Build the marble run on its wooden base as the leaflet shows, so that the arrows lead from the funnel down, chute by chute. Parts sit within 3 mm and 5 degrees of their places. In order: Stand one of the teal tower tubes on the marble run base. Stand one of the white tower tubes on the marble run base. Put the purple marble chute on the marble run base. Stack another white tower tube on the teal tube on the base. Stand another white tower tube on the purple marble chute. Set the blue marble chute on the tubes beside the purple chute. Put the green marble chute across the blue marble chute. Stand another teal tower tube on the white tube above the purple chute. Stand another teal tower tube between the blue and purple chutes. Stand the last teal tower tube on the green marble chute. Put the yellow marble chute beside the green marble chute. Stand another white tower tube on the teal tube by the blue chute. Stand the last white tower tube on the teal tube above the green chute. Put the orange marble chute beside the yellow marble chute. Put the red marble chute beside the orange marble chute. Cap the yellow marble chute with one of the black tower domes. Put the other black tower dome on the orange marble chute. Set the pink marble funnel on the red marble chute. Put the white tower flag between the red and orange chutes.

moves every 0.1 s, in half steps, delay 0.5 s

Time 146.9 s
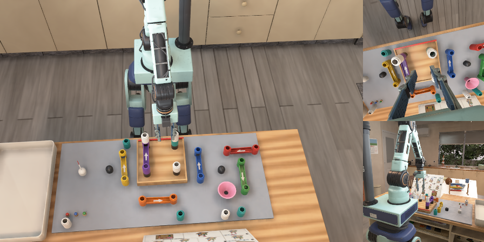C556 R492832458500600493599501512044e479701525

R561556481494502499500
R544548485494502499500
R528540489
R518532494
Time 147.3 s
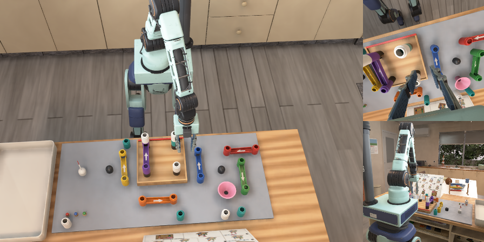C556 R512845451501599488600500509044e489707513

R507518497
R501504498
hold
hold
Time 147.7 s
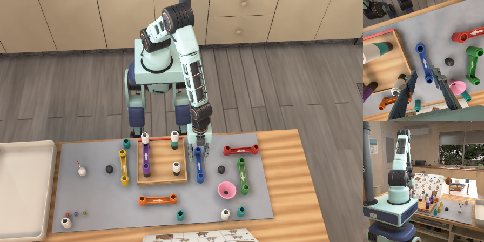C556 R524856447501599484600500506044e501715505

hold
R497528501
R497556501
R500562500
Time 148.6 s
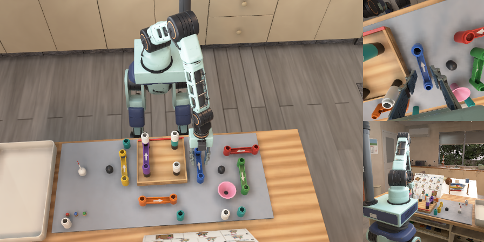C556 R525865447501599483600500506044e506721499

hold
hold
R500500500500500500460
R500500500500500500460
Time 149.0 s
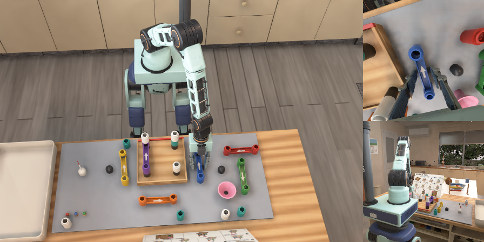C556 R526872447501599483600500506044e508725496

R500500500500500500460
R500500500500500500467
hold
hold
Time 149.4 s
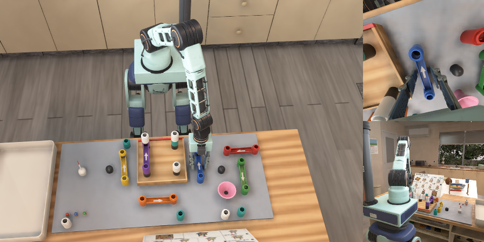C556 R526872447501599483600500506044e508725496

R500496500
R500472500500492500500
R497446501500480500500
R489424498500462500500
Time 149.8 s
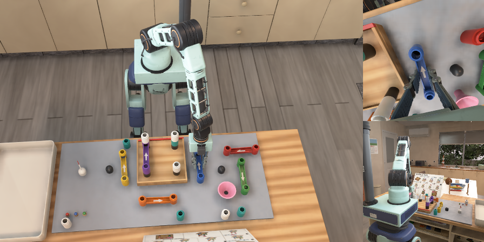C556 R526872447501599483600500506023e508725496

R481412493500444500500
R466412491501432498500
R453420488501428498500
R441430482500426500500
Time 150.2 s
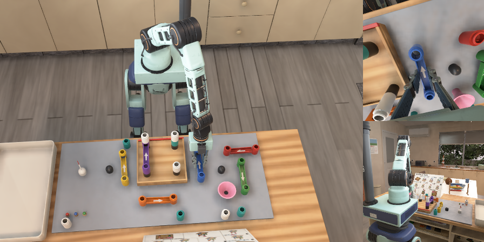C556 R526868447502599483599500511023e507724497

R431444479502426501500
R422458478502426501500
R415472478501426498500
R411486476501428498500
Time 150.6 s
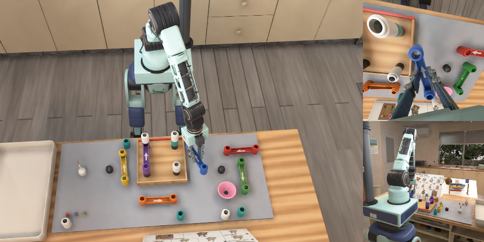C556 R520850445509598485586500552023e489713502

R413498477500434500500
R427512481500446500500
R446520485499460502500
R464526490499476502500
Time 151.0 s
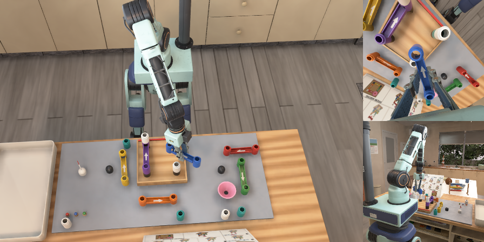C556 R505839441515599492545500589023e467711505

R482526496499488502500
R492516498
hold
R500500500500500500500
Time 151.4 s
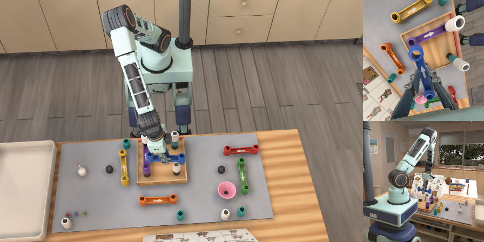C556 R488839436518598501501499600023e451717502

hold
hold
R499510502
R499522502
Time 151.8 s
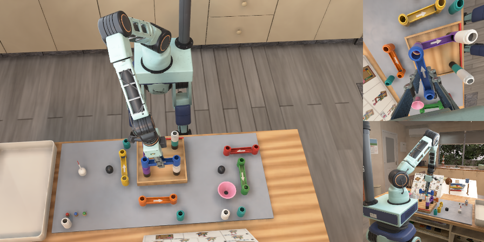C556 R484843435517598502493500600023e447721499

R502524501
R502520501
R502516501
R500510500
hold
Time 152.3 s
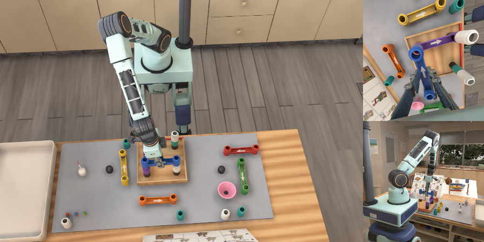C556 R484845436517598502493499600023e447721499

hold
R500504500500500500510
hold
hold
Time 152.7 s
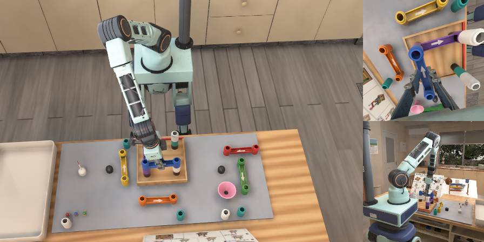C556 R484849436517598502493499600023e446723497

hold
hold
hold
R500470500500500500509
R503442499500504500500
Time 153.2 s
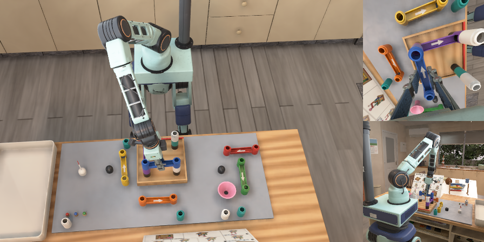C556 R484849436517598502493499600032e446724496

R523428498501526503500
R550430495501550506500
R581450491502564508500
R598476490502572508500
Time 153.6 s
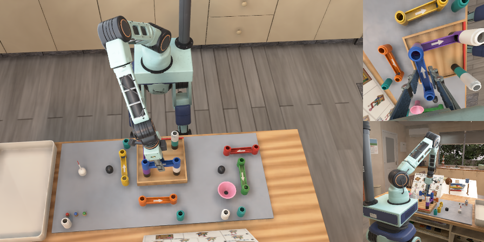C556 R484849436517598502493499600033e446724497

R603496488503576507500
R602508490506576506500
R600516491506576506500
R601522489506578506500
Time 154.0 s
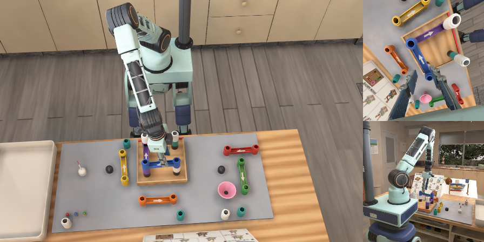C556 R492834435514599498519500598042e454715503

R602524490507576504500
R604530491508574502500e578544466
R604534491506568501500e575550466
R604538491504556500500
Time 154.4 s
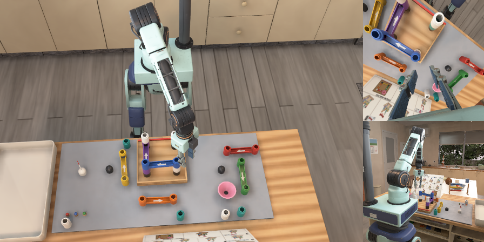C556 R514833433506600495568499573042e473713501

R602540490502532501500
R600542491
R595544490
R585546491
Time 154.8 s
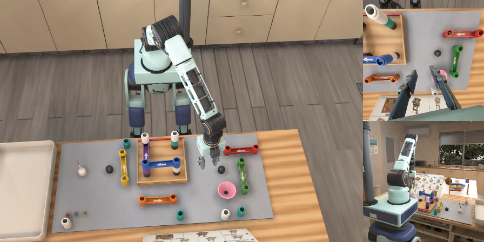C556 R536839431500600499597500525042e491721494

R571544492
R554538493
R534530495
R521526496
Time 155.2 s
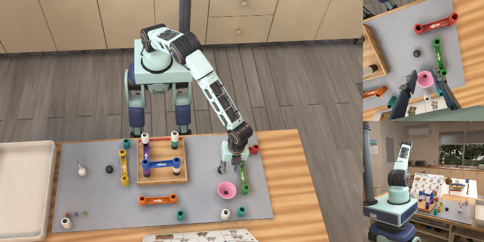C556 R558848429499600501600501505042e508734488

R510516499499500497500
hold
hold
hold
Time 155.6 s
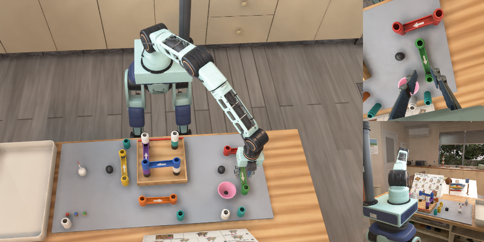C556 R572857428499600501600501505042e518747485

hold
R500528500
R498554499
R500562500
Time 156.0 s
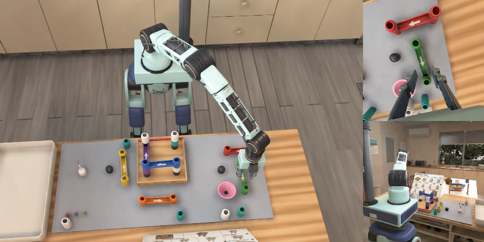C556 R574860428500600501600500505042e520750484

R500548500
R499528502
hold
hold
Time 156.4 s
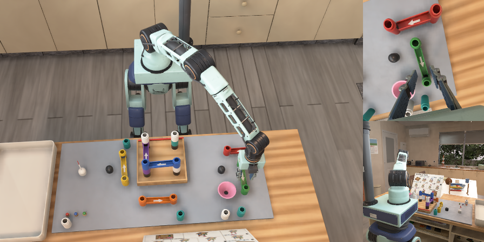C556 R574864428500600501600500505042e520751484

hold
hold
R500500500500500500460
R500500500500500500460
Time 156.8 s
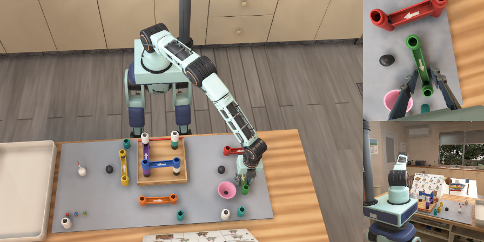C556 R574872428500600501600500505042e522757482

R500500500500500500460
R500500500500500500465
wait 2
R500496500
R499472502
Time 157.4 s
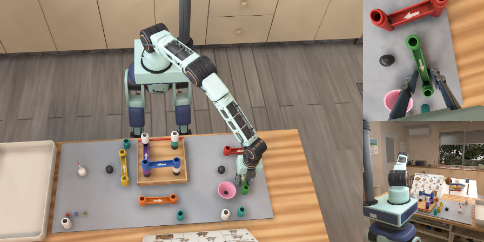C556 R574872428500600501600500505035e522757482

R495444504
R486420515
R475412529
R459412540
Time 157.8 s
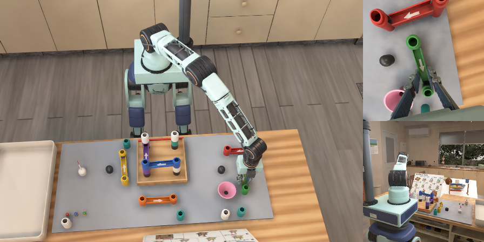C556 R574872428500600501600500505023e522757482

R443420547
R428428545502498501500
R418438541e436424538
R410448536
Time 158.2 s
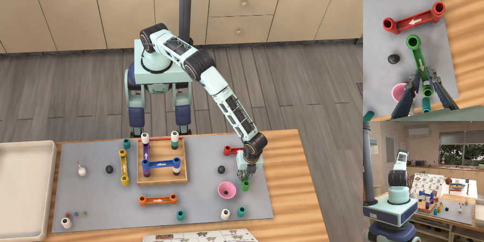C556 R573862429500600500600500505023e519748485

R401456528
R398462522
R395470515
R392476511502498501500
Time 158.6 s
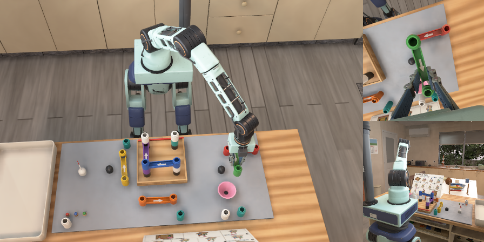C556 R561844438501600499600499506023e509728494

R390482507
R394490505
R399496504
R415502504501500503500
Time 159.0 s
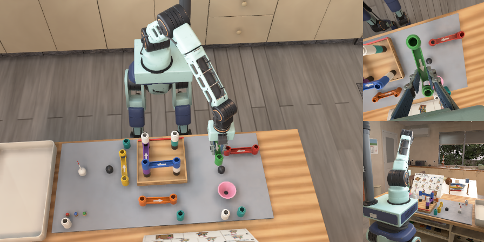C556 R540834445501600499600499506023e495715503

R435510507
R456516506
R472520504
R487514502
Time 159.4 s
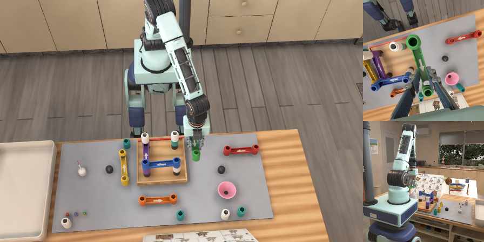C556 R516830446501600500600499507023e484708510

hold
R500500500
hold
hold
